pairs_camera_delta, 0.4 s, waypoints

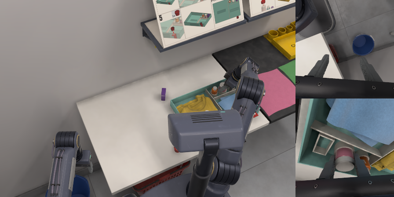R 401 -63 1601, -34 39 85, -51 69 -52, 39. L -266 281 1187, 2 61 79, -100 1 2, 70. Base. Camera 1274, -2 -62 -79

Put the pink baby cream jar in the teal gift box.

R: position x=+0 y=-1 z=-2 rotation rx=+0.1 ry=+0.0 rz=+0.0 grip=+15 | L: position x=+0 y=+0 z=+0 rotation rx=+0.0 ry=+0.0 rz=+0.0 | base forward=+0 left=+0 turn_left=+0.0
